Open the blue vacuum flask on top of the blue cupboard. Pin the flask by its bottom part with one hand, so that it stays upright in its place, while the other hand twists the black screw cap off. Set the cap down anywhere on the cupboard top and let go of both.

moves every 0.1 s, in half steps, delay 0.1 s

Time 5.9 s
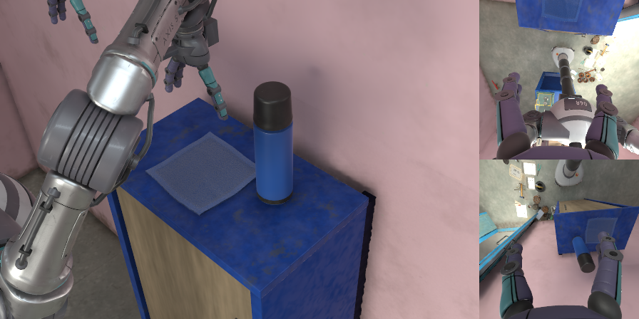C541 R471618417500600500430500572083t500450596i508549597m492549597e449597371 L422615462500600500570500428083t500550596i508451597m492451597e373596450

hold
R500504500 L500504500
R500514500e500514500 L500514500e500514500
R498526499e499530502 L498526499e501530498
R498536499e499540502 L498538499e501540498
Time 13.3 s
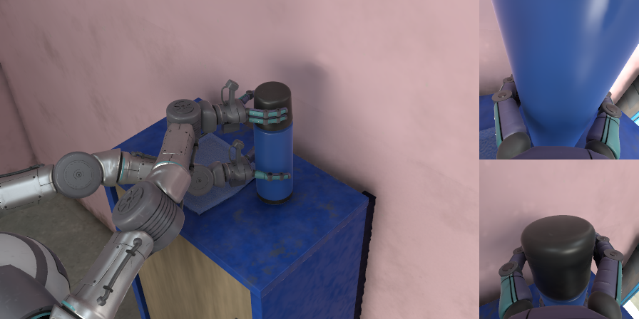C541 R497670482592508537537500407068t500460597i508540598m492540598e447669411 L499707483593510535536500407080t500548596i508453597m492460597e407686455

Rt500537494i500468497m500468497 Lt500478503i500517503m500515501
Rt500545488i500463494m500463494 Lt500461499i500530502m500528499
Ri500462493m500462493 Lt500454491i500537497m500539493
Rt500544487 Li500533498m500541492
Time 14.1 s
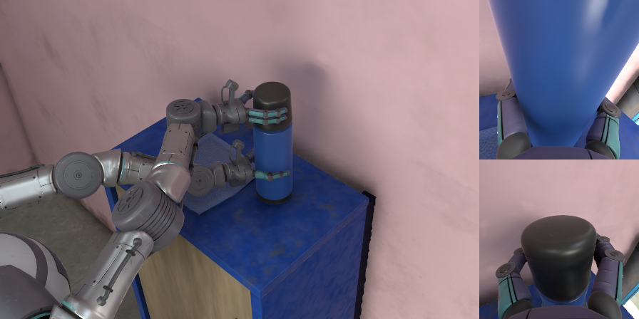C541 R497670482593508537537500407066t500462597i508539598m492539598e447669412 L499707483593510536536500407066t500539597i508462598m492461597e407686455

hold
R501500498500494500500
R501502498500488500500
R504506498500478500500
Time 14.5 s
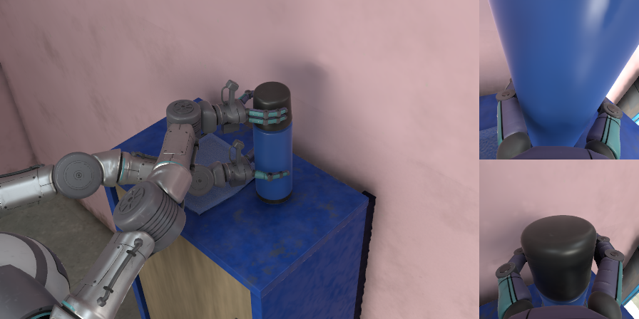C541 R497670482591508540540500408066t500462597i508539598m492539598e449668410 L499707483593510536536500407066t500539597i508462598m492461597e407686455

R504508498500468500500
R504508498499456502500
R505508496497444501500
R505508496498438499500
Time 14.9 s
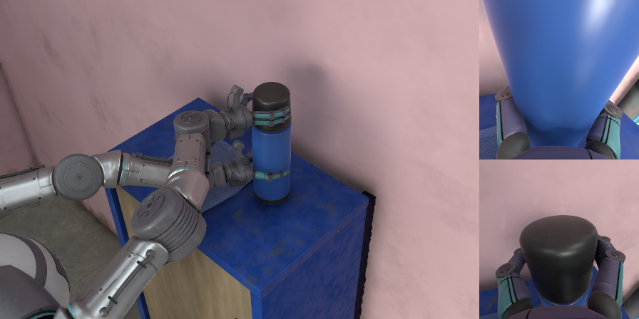C541 R497670482576508564564501423064t500462597i508538597m492538597e460663399 L499707483592510537538500407062t500537597i508464597m492463596e408686454

R505508496500434500500
R507508495498432499500
R507508495498430499500
R509508496498432499500
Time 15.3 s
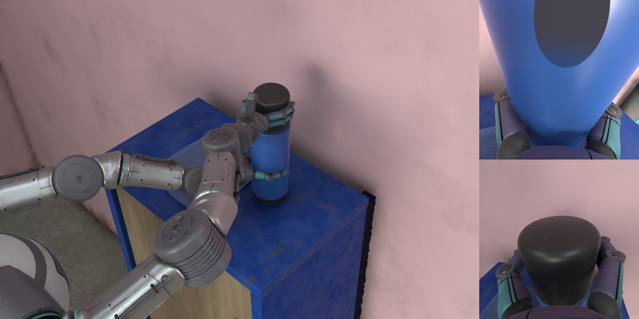C541 R497670482541508591591503459064t500462597i508538597m492538597e468664389 L498707483592510539539501408062t500536596i508463597m492463596e408686454

R509506496498436499500
R507504495499448497500
R507502495499460497500
R507502495499472497500
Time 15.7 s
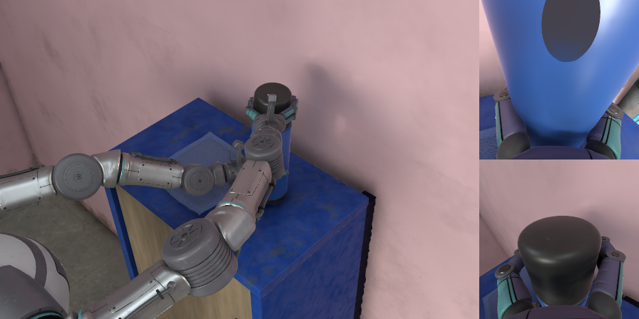C541 R497670482505507600600503495063t500463596i508538597m492538597e468668391 L499707483593510536536501407062t500537596i508464597m492463596e408686455

R505502496499482497500
hold
hold
hold
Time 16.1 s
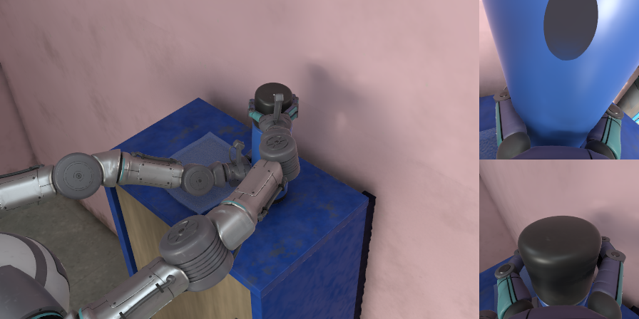C541 R497670482497507600600503503063t500463596i508538597m492538597e467670394 L499707482593510536536501407062t500537596i508464597m492463596e407686455

R505502491501500498500t500523498i500480500m500480500
R504502489502500501500t500499500i500500501m500500501
R503502488504500505500i500501500m500501500
R503502488506502506500
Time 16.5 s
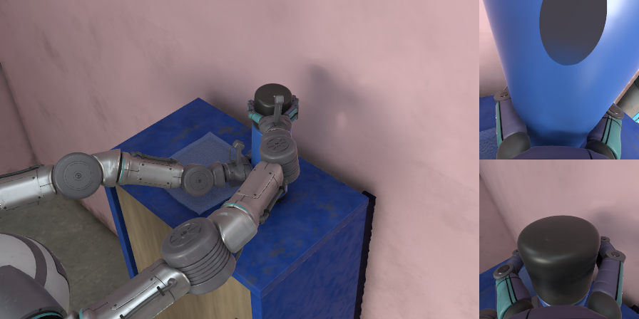C541 R497670481497506600600505503069t500459596i508539597m492540597e468670391 L499707482593510536536502407062t500537596i508464597m492464596e407686455

R502502492502512504500t500502501i500501500m500500499
R500500496499526502500t500502500m500500501
R497498498496550502500t500499500i500504500m500504500
R496498500494570503500t500497501i500504500m500505500
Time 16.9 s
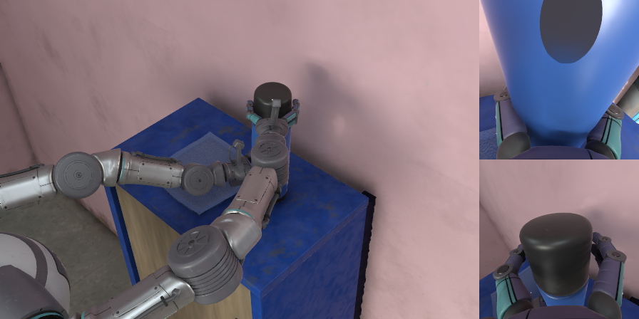C541 R497670480518506598598508481072t500458595i508541597m492541597e470667386 L499707483593510536536501407062t500537596i508464597m492464596e407686455

R493498500491582504500t500497501i500503500m500503500e482478519
R495498501491592504500t500502501i500499500m500500499
R496500502491592504500t500502500i500496500m500495500
R498498503494584503500
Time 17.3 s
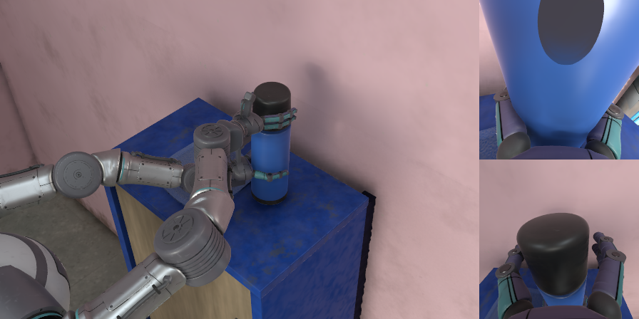C541 R497670480573513567566507426076t500455596i508542597m492543597e462663396 L499707483593510535536500407062t500537596i508464597m492464596e407686455

R499498502495564501500t500501500i500496500m500495500
R498498499497540501500i500496500m500496500
R501500498499520502500i500496500m500496500
Rt500504501i500499500m500498500
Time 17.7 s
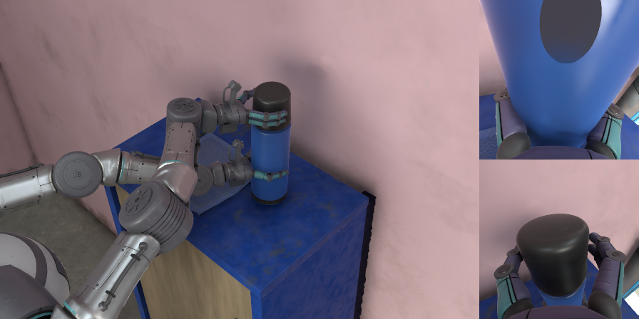C541 R497670480591516538538505408072t500454596i508537597m492537597e450666409 L499707483593510535536500407062t500537596i508464597m492464596e407686455

R501500498500494500500t500519502i500489501m500488501
R502500497501482498500t500537498i500476499m500475498
R505500496503464499500t500548489i500465493m500464493
R507500495504446498500
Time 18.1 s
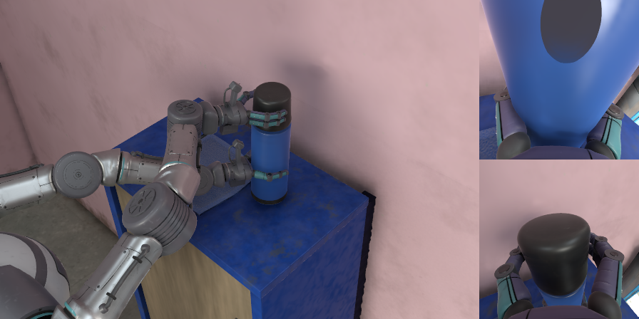C541 R497670480585515551550506414066t500458596i508535597m492536597e456663403 L499707483593510536536500407062t500537596i508464597m492464596e407686455

R506500494504434498500t500547487i500464492m500463491
R504500493504426498500t500545488i500465492m500464491
R506500494505422499500t500541491i500468494m500466493
R506502497505422499500t500537494i500473496m500472496
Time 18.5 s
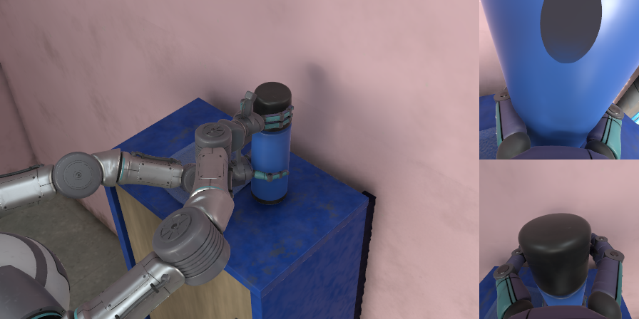C541 R497670480548511587587507451066t500459596i508536597m492536597e468663388 L499707483593510536536501407062t500537596i508464597m492464596e407686455

R506502497505428499500t500531497i500477497m500475497
R505502496504434498500t500523500i500483499m500482499
R503500495504450498500t500509501i500493500m500493500
R502500497503468499500t500499500i500499500m500499500
